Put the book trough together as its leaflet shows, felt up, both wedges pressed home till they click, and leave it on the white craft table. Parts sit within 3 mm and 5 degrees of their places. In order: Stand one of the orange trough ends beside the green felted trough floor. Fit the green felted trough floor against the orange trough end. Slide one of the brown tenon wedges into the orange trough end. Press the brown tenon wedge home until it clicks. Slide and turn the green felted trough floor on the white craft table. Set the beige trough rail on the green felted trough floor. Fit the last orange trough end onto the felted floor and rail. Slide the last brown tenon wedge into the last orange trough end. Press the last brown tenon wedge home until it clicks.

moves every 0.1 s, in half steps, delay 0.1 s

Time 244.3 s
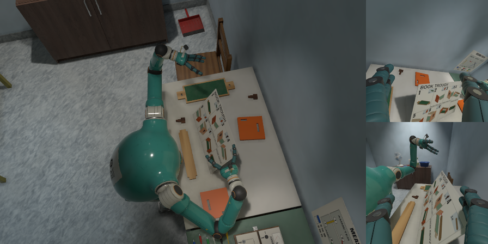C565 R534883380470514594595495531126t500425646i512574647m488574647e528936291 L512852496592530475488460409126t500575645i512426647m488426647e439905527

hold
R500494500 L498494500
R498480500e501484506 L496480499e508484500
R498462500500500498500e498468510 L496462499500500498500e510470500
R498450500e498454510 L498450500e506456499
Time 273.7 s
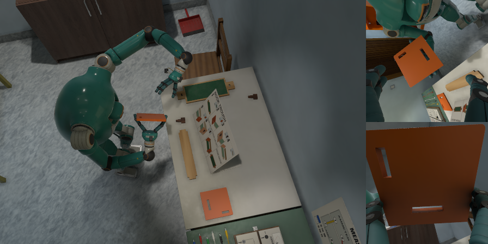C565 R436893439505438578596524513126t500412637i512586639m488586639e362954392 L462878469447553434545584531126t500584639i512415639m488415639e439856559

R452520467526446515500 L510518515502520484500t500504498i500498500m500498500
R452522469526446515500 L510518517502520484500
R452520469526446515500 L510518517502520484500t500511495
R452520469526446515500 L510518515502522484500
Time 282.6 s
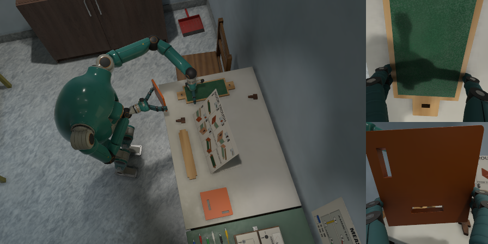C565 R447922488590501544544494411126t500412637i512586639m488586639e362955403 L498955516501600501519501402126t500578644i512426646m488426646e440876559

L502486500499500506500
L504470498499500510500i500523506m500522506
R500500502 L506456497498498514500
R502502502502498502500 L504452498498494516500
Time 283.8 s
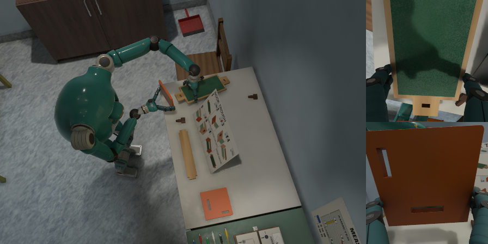C565 R459932493588499548548500412126t500412637i512587639m488586639e366954406 L495944510487599495544501410126t500578644i512426646m488426646e442872556

R530524513503500494500e490496533
R517516508502500496500e491498525
R507508505e495498513
Re500500504
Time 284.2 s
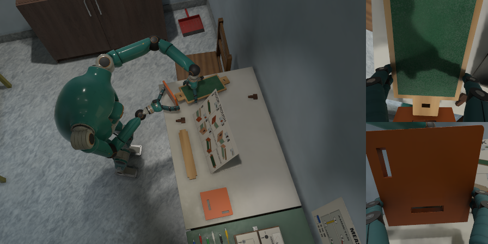C565 R465937496588494548548500412126t500412637i512587639m488586639e364953413 L495944511487599495544501410126t500578644i512426646m488426646e442872556

hold
Lt500468508i500522506
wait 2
R512510501
R523520503500502502500
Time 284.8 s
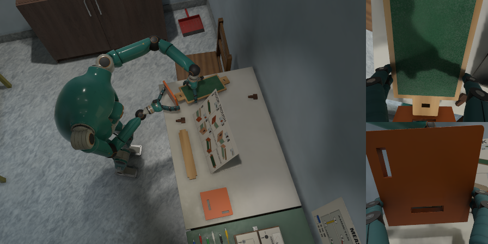C565 R465937496588494548548500412126t500412637i512587639m488586639e365953413 L495944510487599495544501410126t500578644i512426646m488426646e442872556

R521516506
R515506506
R509496507
R505492507
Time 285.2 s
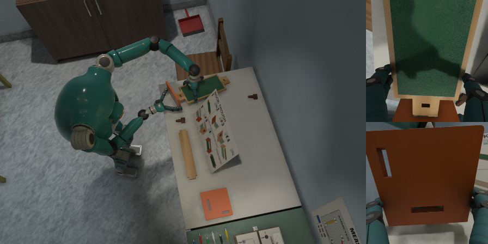C565 R469940497588494547547500412126t500412637i512587639m488586639e366952416 L495944511487599495544501410126t500578644i512426646m488426646e442872556

R503492506497502508500
R502494504492502515500
R507498505492502515500
R509500505493502513500
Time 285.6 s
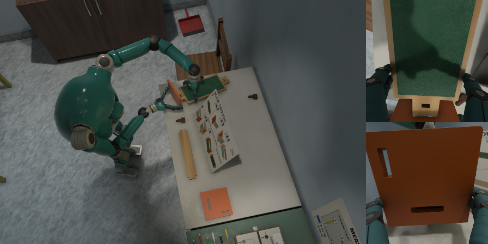C565 R470939498589502546546500411126t500412637i512587639m488587639e373951414 L495944511487599495544501410126t500578644i512426646m488426646e442872556

R509502505495504509500
R509502505496508504500
hold
hold
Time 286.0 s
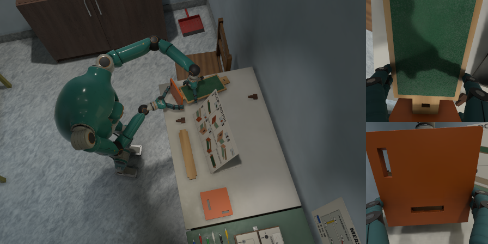C565 R472940499590508543543500410126t500412637i512587639m488587639e374950416 L495944510487599495543501410126t500578644i512426646m488426646e442872556

hold
L500498500500498500500
hold
R500498500
hold
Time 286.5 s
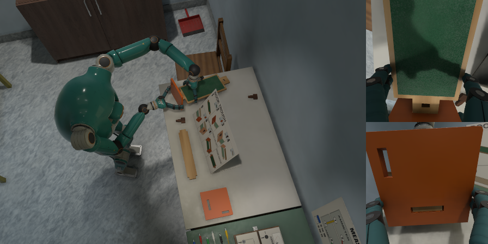C565 R472940499590509542542500409126t500412637i512587639m488587639e374950417 L495944511487599495544501410126t500578644i512426646m488426646e442872556

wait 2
R504500502
R511502505
R519502510500500498500
R522504512
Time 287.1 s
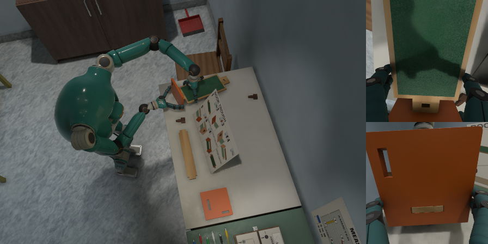C565 R474940500590508542542500409126t500412637i512587639m488587639e376949418 L495944511487599495544501410126t500578644i512426646m488426646e442872556

R522502512
R522502512502500498500
R521502510
R517502508498498502500
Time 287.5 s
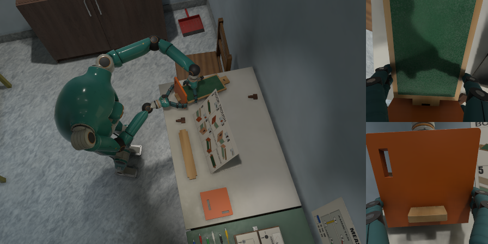C565 R479941502591507542542500409126t500412637i512587639m488587639e379947421 L495944511487599495544501410126t500578644i512426646m488426646e442872556

R513502507m500479509
R508506503 L498502498
R504510502502502498500 L498508498502500498500
R500514500502502496500 L496510498504500496500t500467508i500522506m500522506
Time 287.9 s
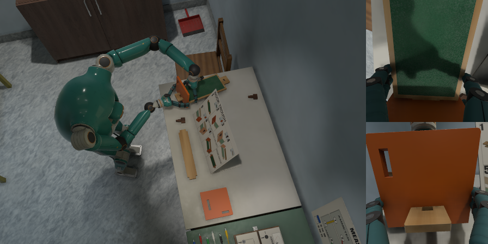C565 R481942503590508542543500409126t500412637i512587639m488587639e380947423 L495945511488599495544501410126t500578644i512426646m488426646e442873556

R498518500502500496500 L496512498503500494500
R498518498504498496500 L496514498503500494500
R498514498504498496500e498502496 L496512498
R498510500502500496500e505500491 L496508498502500498500
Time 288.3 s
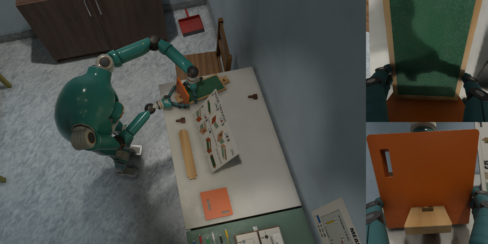C565 R481946503590504542542500409126t500412637i512587639m488587639e378947423 L494948510492600497544501410126t500578644i512425646m488425646e442873557

hold
R500502502
hold
hold
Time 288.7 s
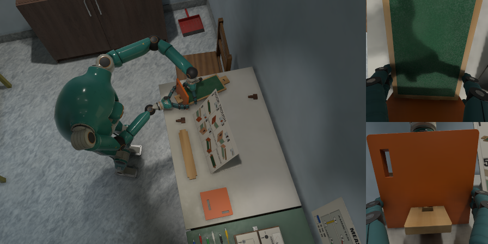C565 R481947503591503542542500409126t500412637i512587639m488587639e378947423 L494949510493600498544501410126t500578644i512425646m488425646e441873557

hold
Rt500513506i500490505m500489505 L498500498t500484506i500511504m500511504
Rt500501500i500500501m500500501 Lt500501500i500500501m500500501
Rt500499499i500501499m500501499 Lt500501500i500499500m500499500
Rt500497498i500502498m500502498 Lt500502499i500498499m500498499
Rt500496497i500503497m500503497 L500500500t500503498i500497498m500497498
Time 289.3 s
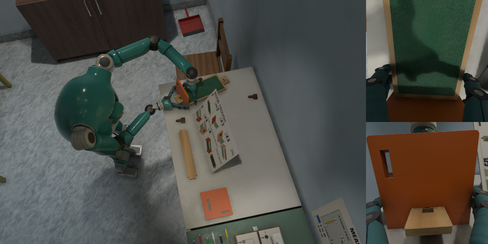C565 R481947503591503542542500409126t500411636i512589638m488589637e378947423 L494949510493600498544501410126t500580643i512423645m488423645e441873557

Rt500493495i500507495m500507496 Lt500506495i500493495m500493495
Rt500495496m500506496 Lt500507495i500492495m500492495
Rm500503498 Lt500504497i500494496m500494496
Ri500501499
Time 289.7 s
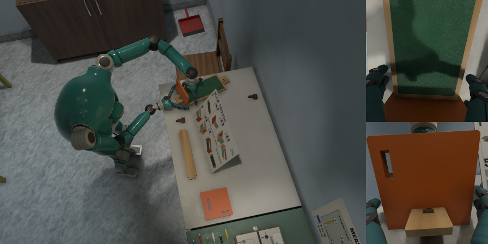C565 R481947503591503542542500409126t500404631i512595633m488596633e378947423 L494949510493600498544501410126t500586638i512416640m488416640e442873557

hold
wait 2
R494500497 L500494500
R487498493 L502484502m500501500
R474494487 L502466502
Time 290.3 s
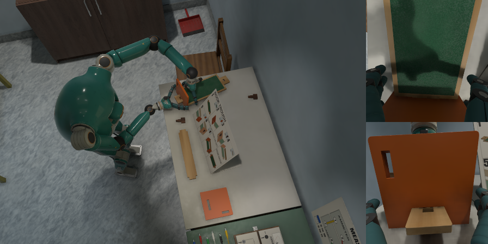C565 R479946502591503542542500409126t500404631i512595633m488595633e377948422 L494947510493600498544501410126t500587638i512415640m488415640e441873557

R459484479 L504448502
R449470474 L506430501
R443454475 L506418501
R449454478 L504426502
